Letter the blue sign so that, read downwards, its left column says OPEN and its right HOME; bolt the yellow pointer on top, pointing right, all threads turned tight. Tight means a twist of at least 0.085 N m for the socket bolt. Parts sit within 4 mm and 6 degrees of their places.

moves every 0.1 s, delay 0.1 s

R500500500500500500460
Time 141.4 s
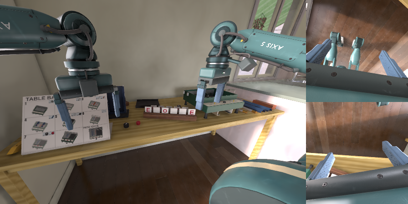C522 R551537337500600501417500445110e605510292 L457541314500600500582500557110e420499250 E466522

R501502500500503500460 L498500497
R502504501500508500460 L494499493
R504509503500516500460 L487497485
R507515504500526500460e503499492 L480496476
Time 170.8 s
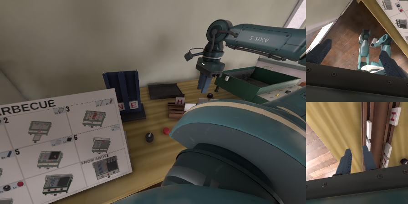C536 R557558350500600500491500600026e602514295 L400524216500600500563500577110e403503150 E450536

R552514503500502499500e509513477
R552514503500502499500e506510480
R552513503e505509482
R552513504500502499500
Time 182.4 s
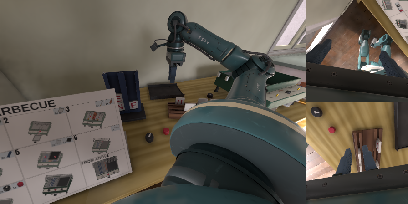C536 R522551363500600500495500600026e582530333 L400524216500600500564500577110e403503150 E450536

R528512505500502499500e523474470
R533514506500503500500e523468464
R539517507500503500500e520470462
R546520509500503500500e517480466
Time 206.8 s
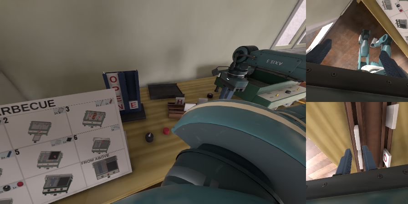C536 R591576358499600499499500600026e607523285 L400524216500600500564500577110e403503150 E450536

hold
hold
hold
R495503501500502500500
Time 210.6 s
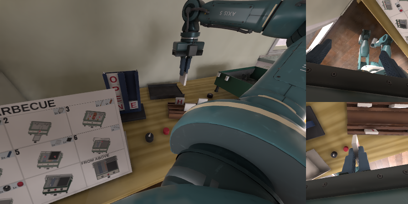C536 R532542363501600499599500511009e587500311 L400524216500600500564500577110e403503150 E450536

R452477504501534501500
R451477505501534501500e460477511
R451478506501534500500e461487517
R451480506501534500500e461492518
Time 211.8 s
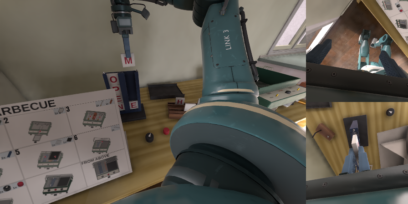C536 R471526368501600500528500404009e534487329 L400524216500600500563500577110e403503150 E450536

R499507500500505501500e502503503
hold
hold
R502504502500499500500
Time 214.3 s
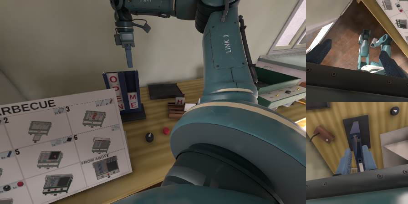C536 R473534370500600500531501405026e537491333 L400524216500600500564500577110e403503150 E450536

R545498504500475500500
R551507505499473500500
R553512504499472500500
R552515504500472500500
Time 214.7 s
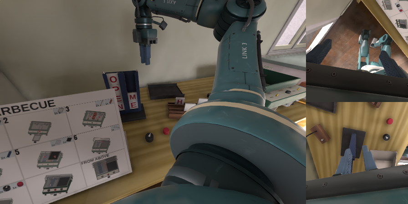C536 R493534372500600500564500423026e553496334 L400524216500600500564500577110e403503150 E450536

R552517504500472500500e542525494
R551518505500472499500e539521489
R550519504500472499500e535523489
R547519504500474499500e532529490
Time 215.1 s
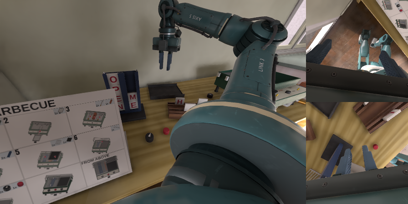C536 R516541374499600500590501457026e572508332 L400524216500600500564500577110e403503150 E450536

R544518504500475499500e527528490
R542517504500476499500e524516485
R543518504500476500500e523498476
R545519504500475500500e521484469
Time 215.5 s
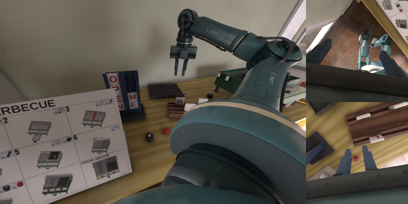C536 R535549376499600500600501493026e585519327 L400524216500600500564500577110e403503150 E450536

R549520504500474499500e517483469
R551520504500472499500e515493474
R551521505500471500500
R551521505500472500500
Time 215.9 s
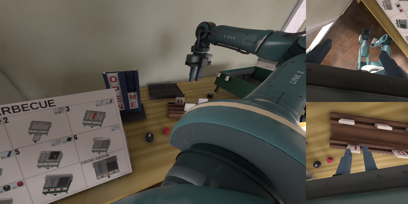C536 R557558378499600500594501533026e593514315 L400524216500600500563500577110e403503150 E450536

R551521505500472499500
R550521504500471500500
R550521505500471500500
R551521505500472499500
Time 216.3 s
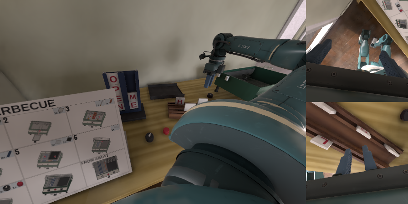C536 R579568380499600500572501569026e598517308 L400524216500600500564500577110e403503150 E450536

R550521505500472499500
R550520505500471500500
R551519505500471500500
R549518505500472500500
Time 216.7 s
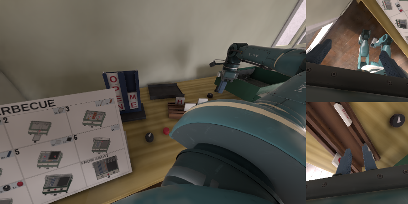C536 R601577382499600500537500593026e600521307 L400524216500600500564500577110e403503150 E450536

R544516505500475500500
R536512504500480500500
R524508502500486499500
R513504501500492499500
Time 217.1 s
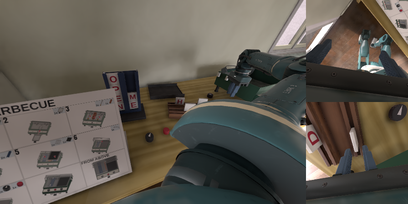C536 R619583383499600500505500600026e599527311 L400524216500600500564500577110e403503150 E450536

R505501501500496499500
hold
R500500500500500500500
hold
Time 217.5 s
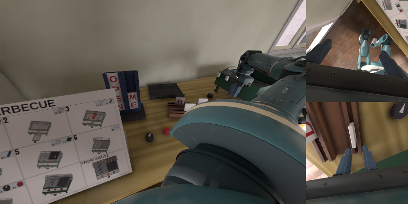C536 R622584384500600500499500600026e599528313 L400524216500600500564500577110e403503150 E450536

hold
R495503499500502500500
R490508498500504500500e504503493
R487516496500505500500
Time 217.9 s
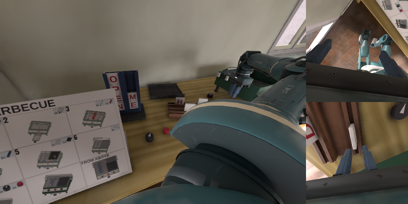C536 R620585383500600499502501600026e599528312 L400524216500600500564500577110e403503150 E450536

R487522496500505500500
R492521497
R497516499
R499509500
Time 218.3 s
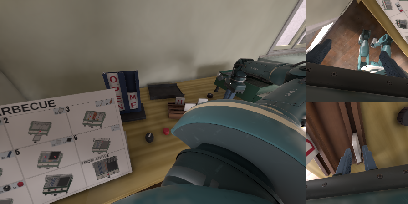C536 R616594382500600499507501600026e601529310 L400524216500600500564500577110e403503150 E450536

hold
hold
R500500500500500500475
hold
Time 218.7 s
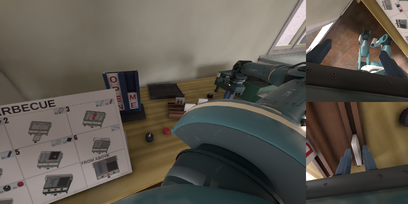C536 R616595382500600499507501600026e601530310 L400524216500600500564500577110e403503150 E450536

hold
hold
hold
hold
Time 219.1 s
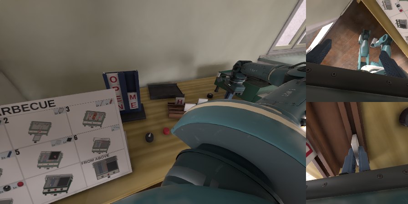C536 R616595382500600499507501600009e601530310 L400524216500600500564500577110e403503150 E450536

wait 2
R500493500
R500486500
R501476500
R499470500
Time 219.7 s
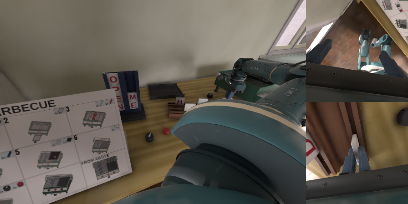C536 R616591382500600499507501600009e601529310 L400524216500600500564500577110e403503150 E450536

R491472499
R481476498500499500500
R470476497500498500500
R460474497500497500500e501493493
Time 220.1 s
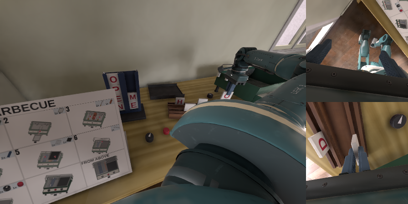C536 R610579381500600500506500600009e600525308 L400524216500600500564500577110e403503150 E450536

R454473496500497500500
R453473496500497501500
R453474496500497501500
R452475496500497501500
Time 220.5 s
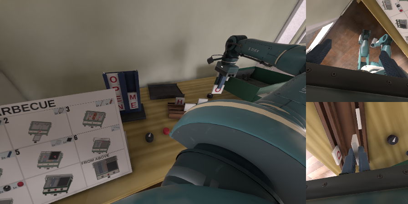C536 R590567380500600500501500600009e600521306 L400524216500600500564500577110e403503150 E450536

R451476496
R452476496500497500500e491491511
R452477495500497500500e488484511
R452477495499497501500e484479511
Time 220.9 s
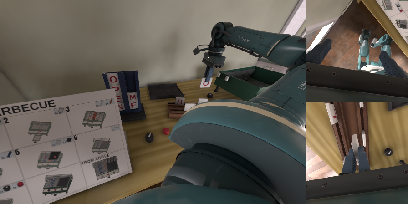C536 R569556378501600500497500600009e597518310 L400524216500600500564500577110e403503150 E450536

R451478496499497501500e481475511
R451478496500497501500e479476512
R451478496500497501500e479482514
R451478496500497501500e478485515
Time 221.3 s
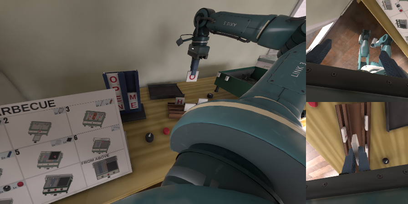C536 R547546376501600500492500600009e589507315 L400524216500600500564500577110e403503150 E450536

R451479497
R451479497500498501500
R451479497501497501500
R450479497501497501500
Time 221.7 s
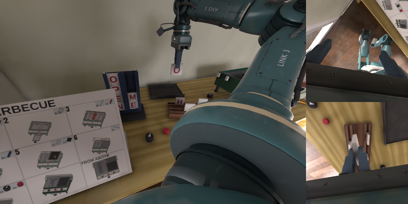C536 R525537374500600499488501599009e578500321 L400524216500600500564500577110e403503150 E450536

R450480497500497500500
R449481497500497500500
R448483497501497501500
R448484496501498501500
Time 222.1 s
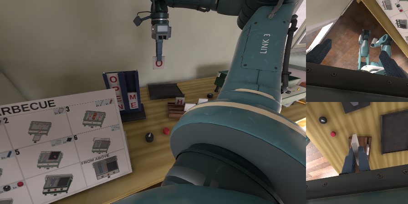C536 R503529372501600499483501599009e561490324 L400524216500600500564500577110e403503150 E450536

R448487496500498501500e457494508
R448491497500497501500e459503514
R453499498500497501500e464506513
R461506497501498500500e470506510
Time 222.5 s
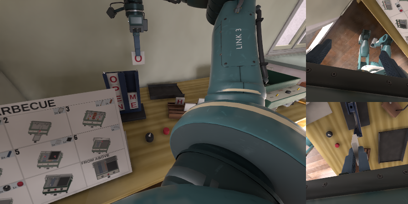C536 R480524370500600499479501598009e542486328 L400524216500600500564500577110e403503150 E450536

R475511498e484507508
R489512499500499501500e496507507
R498508500e501505505
Re501502502
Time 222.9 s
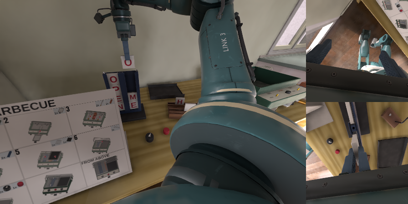C536 R470529369500600500477500597009e533489331 L400524216500600500563500577110e403503150 E450536

hold
hold
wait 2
R500504500
R500509500
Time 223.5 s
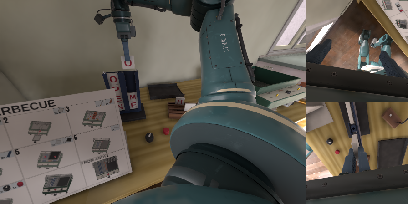C536 R470529369500600500477500597009e534490332 L400524216500600500564500577110e403503150 E450536

R500514500
R500516500
R500516500
R500516500
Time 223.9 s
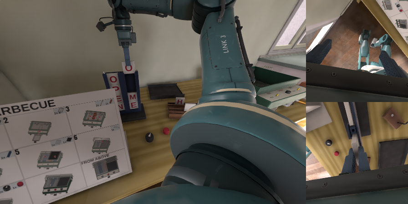C536 R470535369500600500477500597009e535491333 L400524216500600500564500577110e403503150 E450536

R500514500
R500511500
R500506499
hold
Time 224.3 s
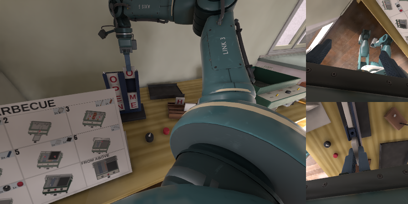C536 R470541369500600500477500597009e537493334 L400524216500600500564500577110e403503150 E450536

R500500500
hold
R500500500500500500517
hold
hold
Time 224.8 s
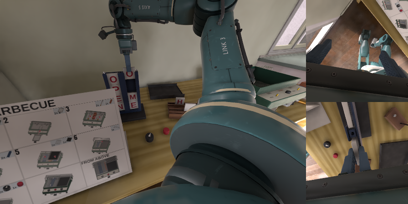C536 R470541369500600500477500597015e537493334 L400524216500600500564500577110e403503150 E450536

hold
R500498500
R500493500
R501487500
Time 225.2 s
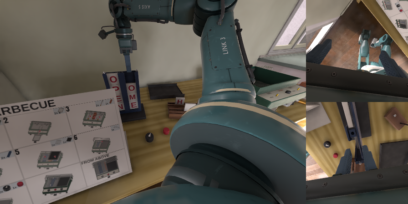C536 R470540369500600500477500597026e537493334 L400524216500600500564500577110e403503150 E450536

R506480502500502500500
R512478503500503500500
R523489505500503499500
R533503508500504499500
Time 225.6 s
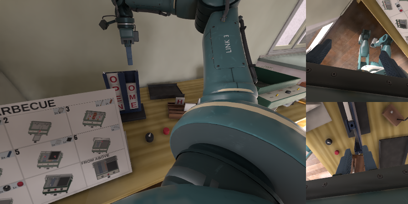C536 R474532370500600500480500598026e537491333 L400524216500600500564500577110e403503150 E450536

R540517509500505500500
R544525510500506500500
R544530510500506500500e542526506
R543532510500506500500
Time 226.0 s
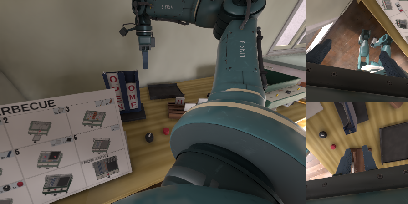C536 R492540374500600500488500599026e552495333 L400524216500600500564500577110e403503150 E450536

R543534509500506500500
R542534509500506499500
R541534509500505499500
R538532508500505499500
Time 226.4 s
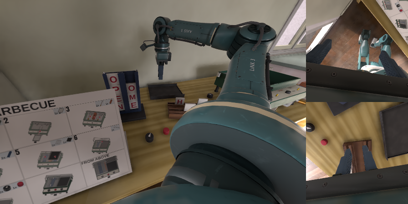C536 R511555379500600500497500600026e569510335 L400524216500600500564500577110e403503150 E450536

R526522506500504500500
R513511503
R507505501500501499500
R507505501500501499500
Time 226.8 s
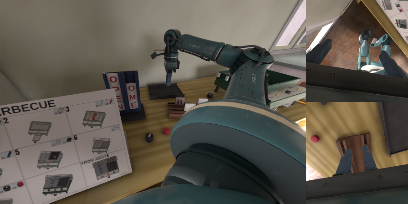C536 R521563381499600500502500600026e578525335 L400524216500600500564500577110e403503150 E450536

R507506502e503519502
R507506502500501500500e502523503
R507505502e500527504
R508505502500501500500
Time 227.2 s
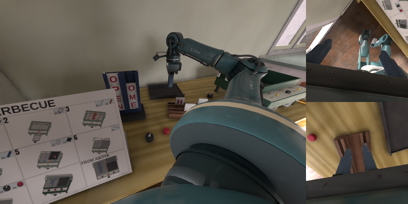C536 R524566382500600500503500600026e579532336 L400524216500600500564500577110e403503150 E450536

R506506501
R505507501500501499500e499516501 Le500500500
R508507501500502499500e504503497 Le500500500
R513509502500502500500e505507496
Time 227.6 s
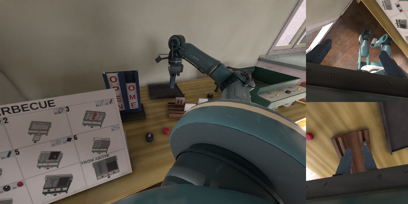C536 R527568382500600500505500600026e578545337 L400524216500600500564500577110e403503150 E450536

R523517506500503500500e508520492
R533525508500505500500e511527488
R538528508500505500500e512528485
R537525508500505499500e511522485
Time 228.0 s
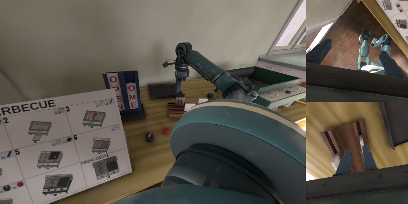C536 R538577385499600499510501599026e582552334 L400524216500600500563500577110e403503150 E450536

R528518506500504499500e509510489
R517511504e508501492
R508505502500501500500
hold
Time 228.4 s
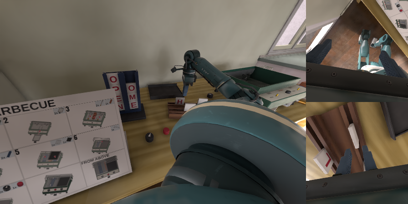C536 R548584388500600499515501599026e586558329 L400524216500600500564500577110e403503150 E450536

R500500500
hold
R499500500
R495503500500498500500
R491507499500496500500
R488514499500494500500
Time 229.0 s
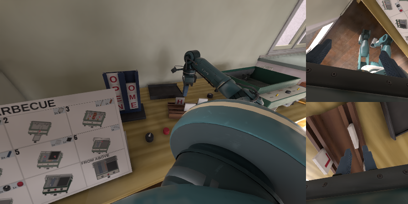C536 R547585388500600499514501599026e586557329 L400524216500600500564500577110e403503150 E450536

R486521499501493500500
R490521499
R497517500500499500500
R500509500
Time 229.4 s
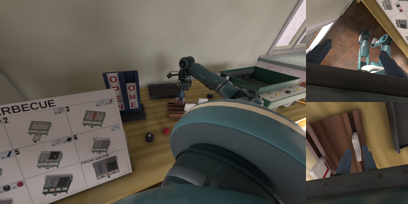C536 R543592387500600500506500600026e586558329 L400524216500600500564500577110e403503150 E450536

R500503500
hold
R500500500500500500475
hold
hold
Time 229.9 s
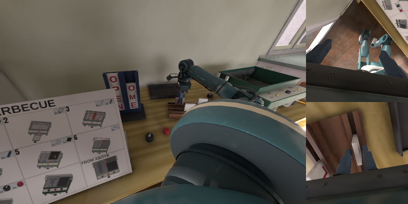C536 R543595387500600500506500600026e586558328 L400524216500600500564500577110e403503150 E450536

hold
hold
hold
hold
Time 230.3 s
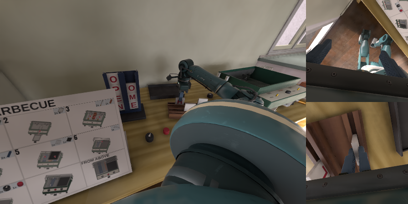C536 R543595387500600500506500600009e586558328 L400524216500600500564500577110e403503150 E450536

hold
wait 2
R500494500
R500487500
R500477500
